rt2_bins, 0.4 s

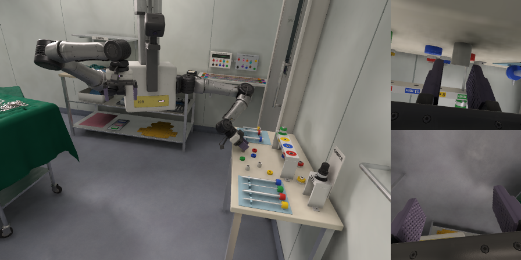R 485 -182 1184, 0 0 -100, 0 -100 0, 94. L 414 485 843, 38 70 -60, -88 47 0, 34. Base. Camera 1377 -204 1464, -84 33 -43, 33 94 7

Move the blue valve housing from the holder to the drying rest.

0 128 128 128 128 128 128 0 163 179 136 153 113 127 118 128 128 128
